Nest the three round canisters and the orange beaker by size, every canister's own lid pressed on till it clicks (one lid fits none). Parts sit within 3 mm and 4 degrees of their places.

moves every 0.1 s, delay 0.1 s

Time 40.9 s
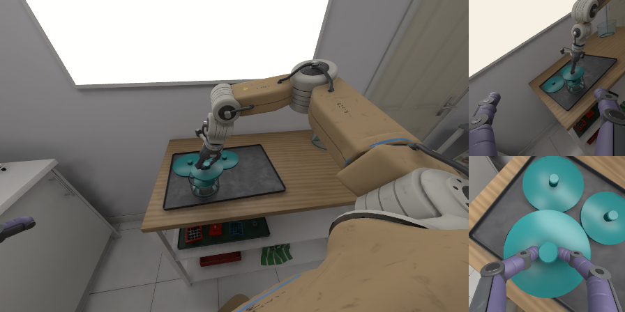C539 R470610366471591530572499570020t500483645i500519645e542529343 L417543279526530592585538463126t500575646i500426647e369552184 E462539

R494504495
R488510491501500501500
R489513492
R494512495
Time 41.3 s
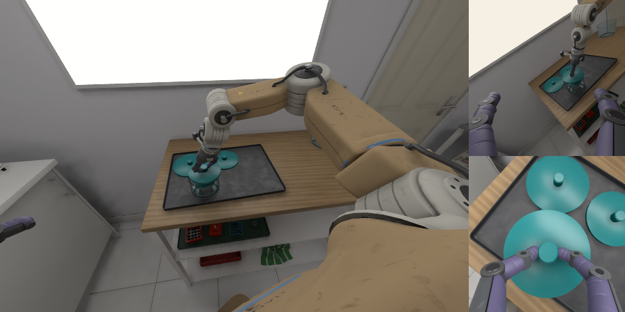C539 R467613364471590531572500570020t500483645i500519645e539531343 L417543279526530592585538464126t500575646i500426647e369552184 E462539

R498509498
R501505499
R502503499
R502502499
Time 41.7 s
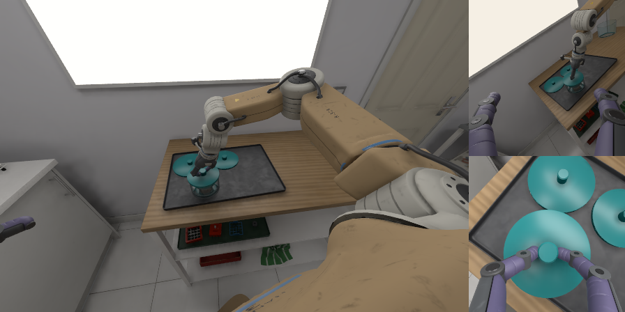C539 R465617364471590531572499570020t500483645i500519645e537533343 L417543279526530592585538463126t500575646i500426647e369552184 E462539

R501502499
R501502499
R501503499
R501505499
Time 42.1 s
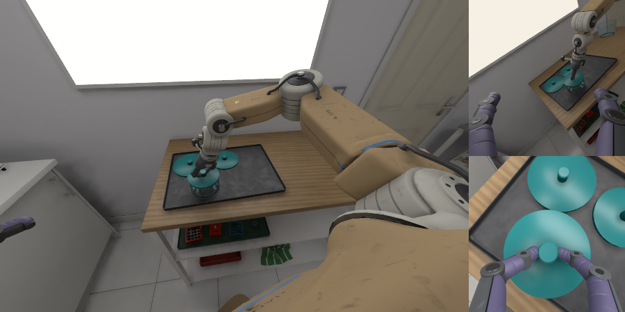C539 R465618364470590531572499570020t500483645i500519645e536534343 L417543279526530592585538464126t500575646i500426647e369552184 E462539

R501507500
R502508500
R502509500
hold
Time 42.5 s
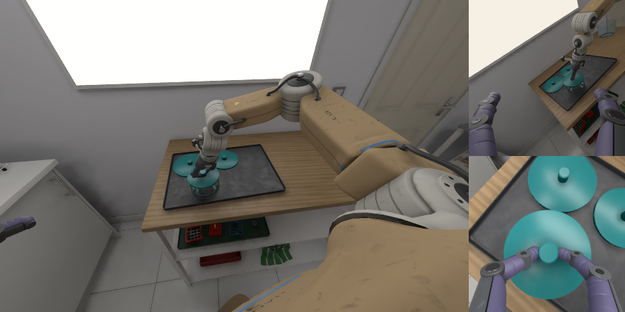C539 R465619364470590532572500570020t500483644i500520645e536535344 L417543280526530592585538464126t500575646i500426647e369553185 E462539

hold
R504495501
R508482503500501499500
R516469508500506500500
R527463511500511500500
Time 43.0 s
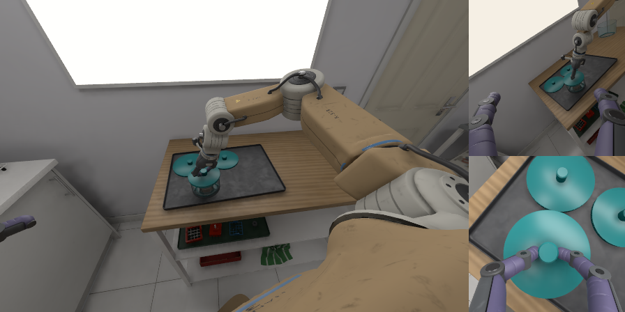C539 R467616364471590531572499569020t500483645i500519645e538533343 L416543280526530592585538463126t500575646i500426647e370553184 E462539

R536464516500514500500
R540469520500515500500
R542476522500515499500
R543480524500515499500e524490497
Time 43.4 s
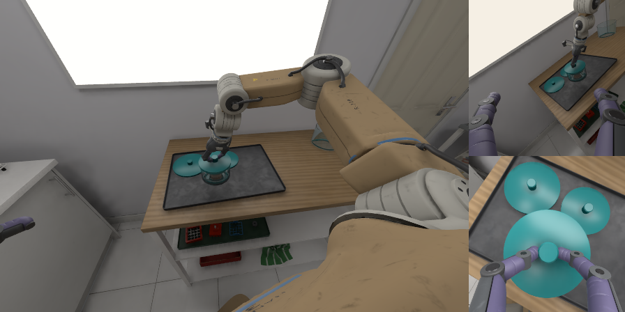C539 R480603371476590536583500555020t500483645i500519645e548526343 L417543279526530592585538464126t500575646i500426647e369552184 E462539

R544483524500515500500e523488495
R545483523501515500500e522488494
R546484523501516499500e521493495
R544484523501515499500e518496496
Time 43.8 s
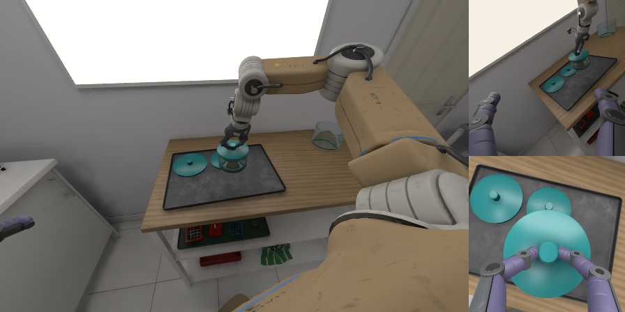C539 R498595382485590540593500536020t500483645i500519645e559522341 L417543279526530592585538463126t500575646i500426647e369552184 E462539

R544484523500515500500e517497496
R544484523500515500500e514494495
R544485523501515499500e510493495
R544484523501515499500e508495496
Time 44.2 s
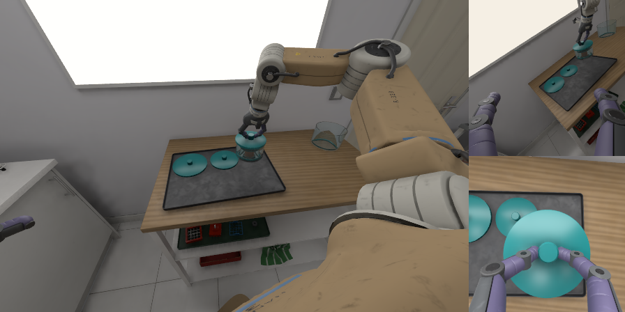C539 R517590392494590542599500515020t500483645i500519645e568520339 L417543279526530592585538463126t500575646i500426647e369552184 E462539

R543485523501515499500e506498497
R541487522501514499500e502499499
R536491519501512499500
R529495514501510500500
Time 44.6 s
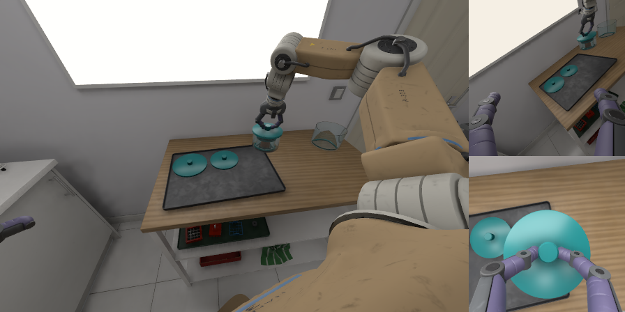C539 R535585403504590543600499493020t500483645i500519645e572519337 L417543279526530592585538463126t500575646i500426647e369552184 E462539

R517498507
R506498501501502499500
hold
hold
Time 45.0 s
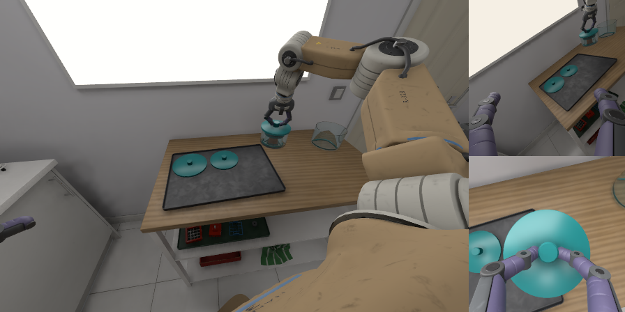C539 R544585407508590543599499484020t500483645i500519645e573520337 L417543279526530592585538463126t500575646i500426647e369552183 E462539

R499497498
hold
B500499500
B497494501
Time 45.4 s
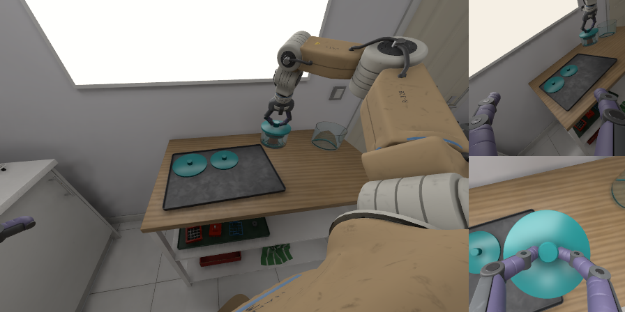C539 R543584407508590543599499484020t500483645i500519645e573520337 L417543279526530592585538463126t500575646i500426647e369552184 E462539

B494486503
B490478504
B487470504
B484464505
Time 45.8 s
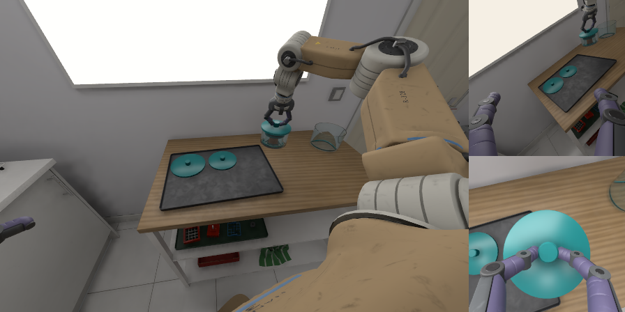C539 R544584407509590543599498484020t500483645i500519645e574520338 L417543279526530592585538463126t500575646i500426647e370552184 E462539

B482459506
B479453507
B477450508
B476448508
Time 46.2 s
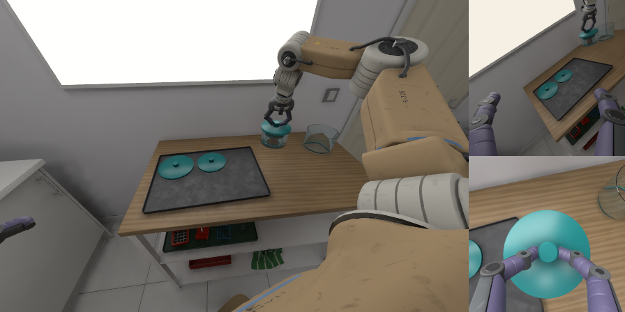C539 R544584407508590543599499484020t500483645i500519645e573520337 L417543279526530592585538463126t500575646i500426647e370552184 E462539

B476445508
B476446508
B476447508
B477450508
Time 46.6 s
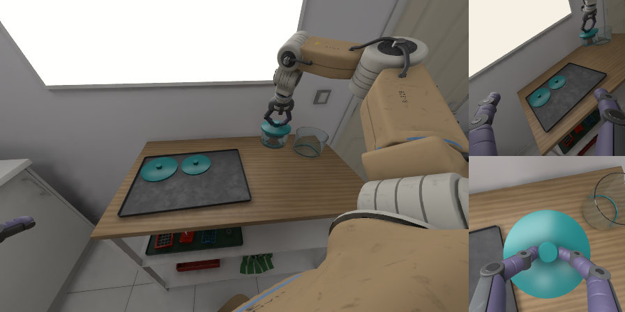C539 R543584407508590543599499484020t500483645i500519645e572520337 L417543279526530592585538463126t500575646i500426647e369552184 E462539

R499497497500500500500 B479453507
R498496497 B481457506
B484464505
B486469505
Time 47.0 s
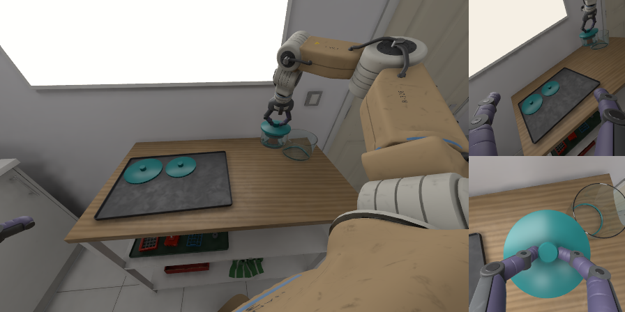C539 R543584407508590543599499484020t500483645i500519645e573520338 L416543279526530592585538463126t500575646i500426647e370553184 E462539

B489476504
B493484502
B497492501
hold
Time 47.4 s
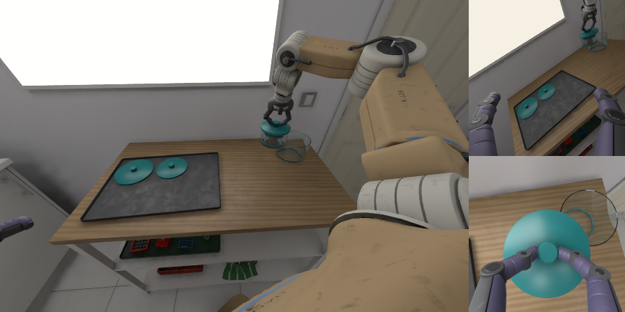C539 R543584407508590543599499484020t500483645i500519645e571519337 L416543279526530592585538464126t500575646i500426647e368553183 E462539

hold
hold
hold
hold
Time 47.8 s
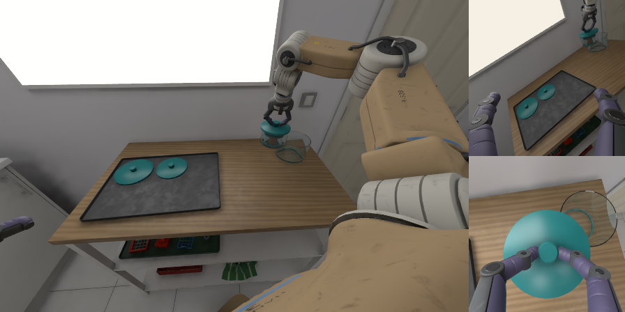C539 R543584407508590543599499484020t500483645i500519645e573520337 L416543279526530592585538464126t500575646i500426647e369553183 E462539

hold
hold
R510497504
R522498511
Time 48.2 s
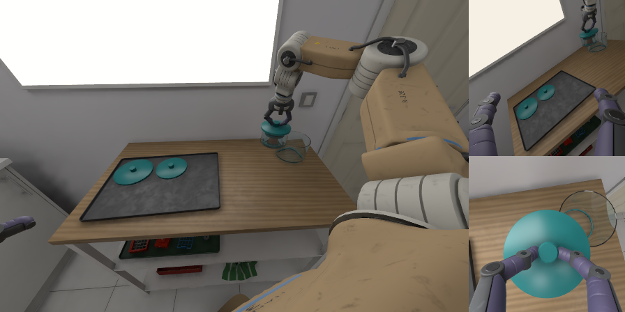C539 R543584407508590543599499484020t500483645i500519645e572520337 L417543279526530592585538463126t500575646i500426647e369552183 E462539

R531499517
R534499519501499500500
R530498517
R523497513501499500500
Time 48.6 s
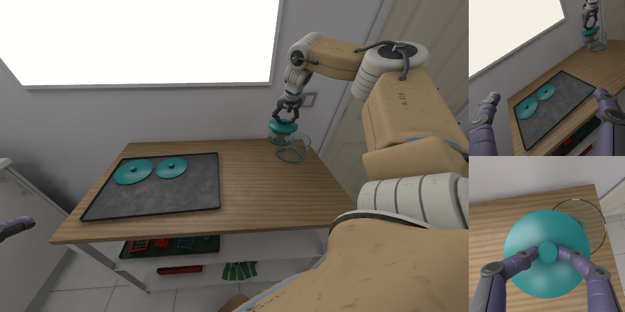C539 R555585414508590543599499485020t500483645i500519645e575522337 L417543279526530592585538463126t500575646i500426647e369552183 E462539

R513497506
hold
R500497498
hold
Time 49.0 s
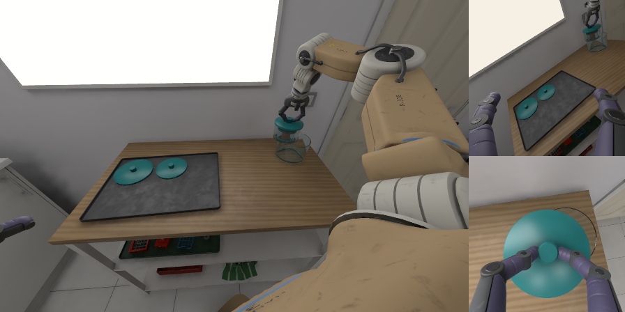C539 R561585418507590543599499486020t500483645i500520645e574522338 L417543279526530592585538463126t500575646i500426647e369552183 E462539

hold
hold
hold
R508498502t500524489i500465482
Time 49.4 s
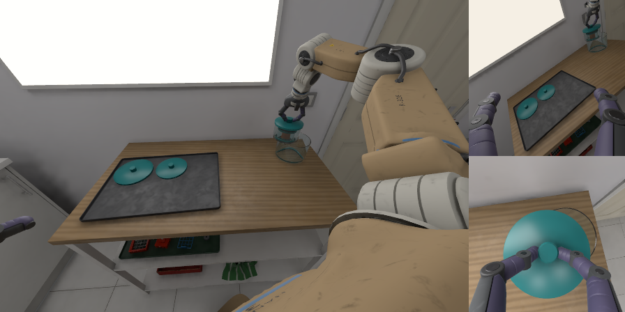C539 R561585418507590543599499485020t500483645i500519645e574523338 L417543279526530592585538463126t500575646i500426647e369552183 E462539

R518500506t500519492i500471487
R526503510500500499500t500515494i500476490
R528507511t500513495i500480493
R525518510t500512496i500482494
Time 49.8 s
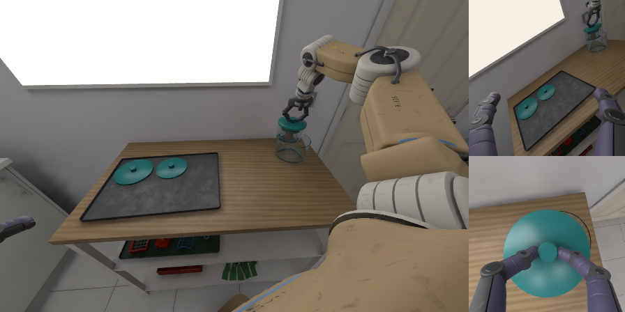C539 R568586421507590543599499486021t500482645i500520646e573524339 L417543279526530592585538463126t500575646i500426647e369552184 E462539

R519530506500500500500t500511496i500484495
R510538502t500510497i500486495e499526507
R503539499500500499500t500509497
R500536498i500487496
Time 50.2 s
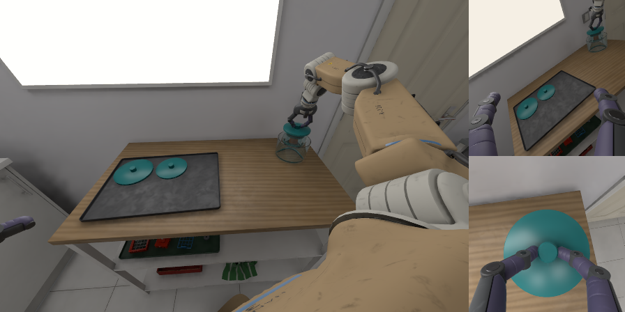C539 R576596425508590542599498486022t500482645i500520646e572532341 L417543279526530592585538463126t500575646i500426647e369552183 E462539

R500531497t500509497i500488496
R500525497t500508497
R500520497
R500513497
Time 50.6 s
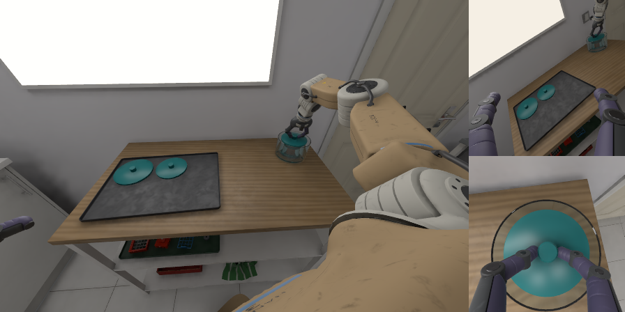C539 R576613425509590542599497486022t500482646i500520646e574539342 L416543279526530592585538463126t500575646i500426647e369552183 E462539

R499508497i500489496
hold
R500499497i500488496
R500499498
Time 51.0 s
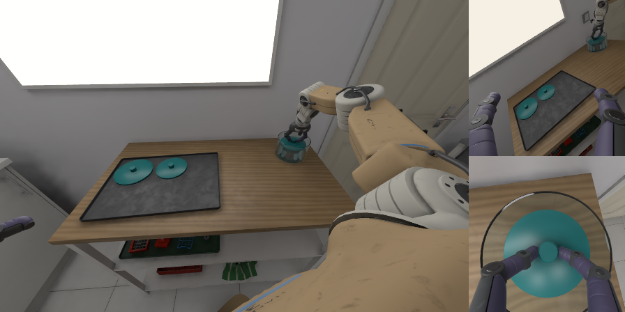C539 R576618425508590542599498486022t500482645i500521646e574542342 L417543279526530592585538463126t500575646i500426647e369552183 E462539

hold
R500500498t500505498i500491497
Rt500502499i500497499
R500499498t500499500i500501500
Rt500497500i500503500
Rt500495500i500505500
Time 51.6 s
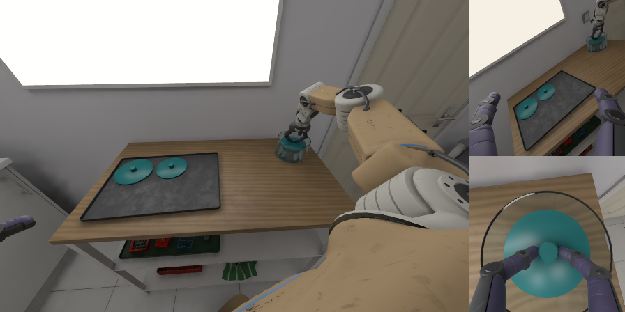C539 R576618426508590542599498486024t500481645i500522646e574542342 L417543280526530592585538463126t500575646i500426647e369552184 E462539

Rt500485501i500512500
R500496498t500483501i500508500
R498485498t500483501
R495472497500499500500t500492500
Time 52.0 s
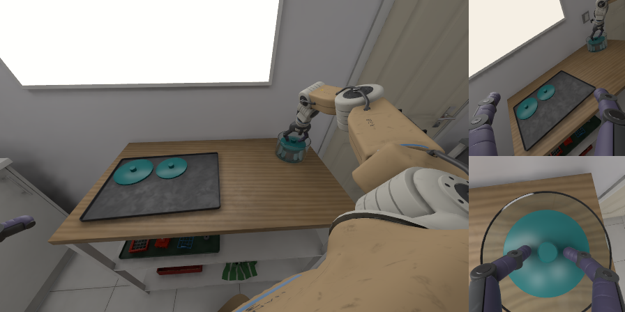C539 R576617425508590542599498486048t500467646i500531646e574542342 L417543279526530592585538463126t500575646i500426647e369552184 E462539

R485462495500496500500t500501500
R474460493500492500500t500505500
R460471490499491500500
R450487488499491500500
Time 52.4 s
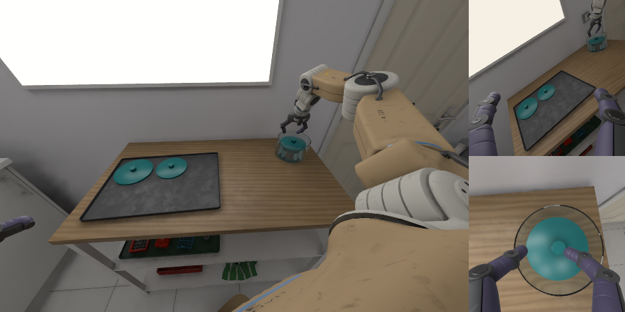C539 R568603424505590543600498494049t500466646i500532646e574534341 L417543279526530592585538463126t500575646i500426647e369552184 E462539

R447503489499491501500
R448512489499491501500
R449517489499491501500
R449518489500490501500
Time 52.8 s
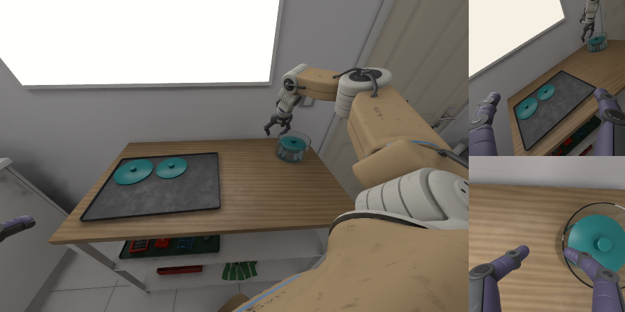C539 R546606420499591542600498506048t500467646i500532646e570533342 L417543279526530592585538463126t500575646i500426647e369552184 E462539

R450519488500490501500
R449518488500490501500
R449518489499491501500
R448519489499491501500
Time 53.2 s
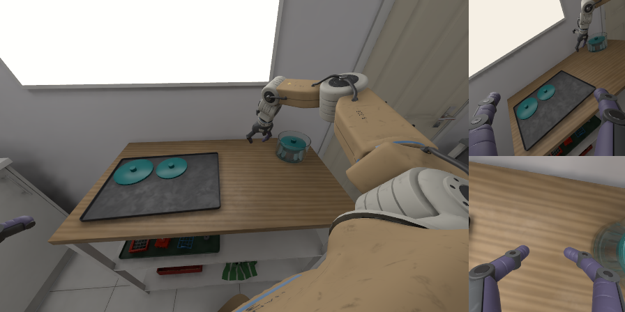C539 R527613416493591541598499519048t500467646i500532646e562536344 L417543279526530592585538463126t500575646i500426647e369552184 E462539

R450518490500491501500
R452518490500491501500
R459515490500492501500
R467512492500493501500
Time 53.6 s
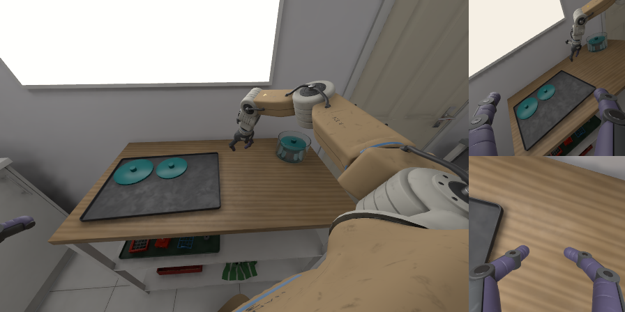C539 R502623412487591538594500533048t500467646i500532646e548541345 L417543279526530592585538464126t500575646i500426647e369552184 E462539

R481506495
hold
hold
R501498499
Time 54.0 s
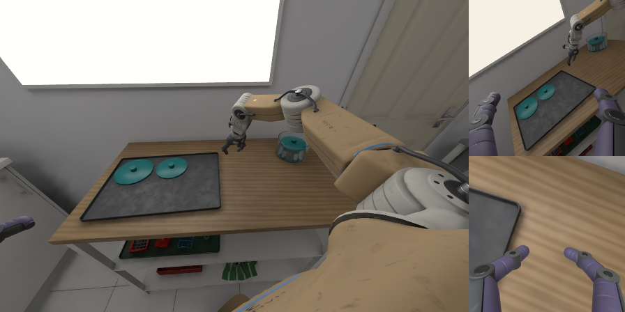C539 R495626410485591538593500537048t500467646i500532646e541543345 L417543279526530592585538464126t500575646i500426647e369552184 E462539

hold
hold
hold
hold
R502498498
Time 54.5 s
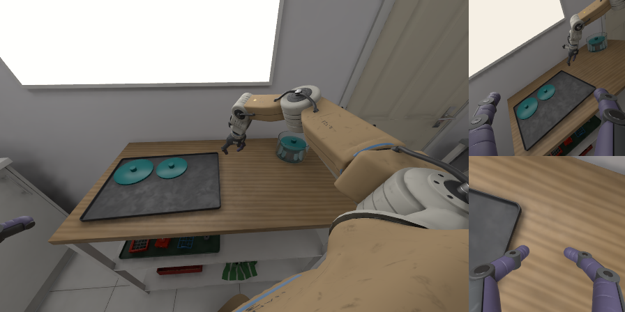C539 R495626411485591538593500537048t500467646i500532646e541543345 L417543279526530592585538463126t500575646i500426647e369552184 E462539

R503498497
hold
hold
hold
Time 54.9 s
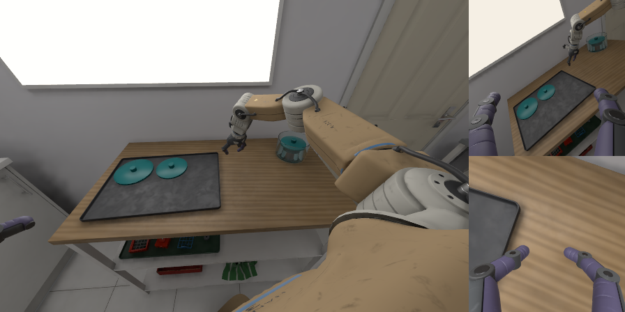C539 R496626410485591538593500537048t500467646i500532646e542543345 L417543279526530592585538463126t500575646i500426647e369552184 E462539

B502502504
B508507515
B516515530
B523523545
B529530558
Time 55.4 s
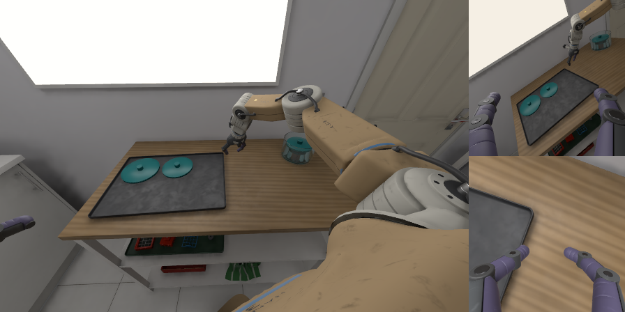C539 R495626410484591538593501537048t500467646i500532646e537543346 L416543279526530592585538464126t500575646i500426647e367553182 E462539

B533534566
B535536571
B536538573
B534536568
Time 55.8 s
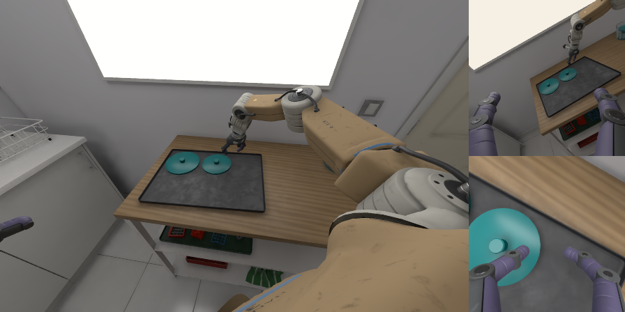C539 R496626410485591538593500537048t500467646i500532646e542543345 L416543279526530592585538464126t500575646i500426647e369552183 E462539

B530530559
B525525549
B518518535
B509508517
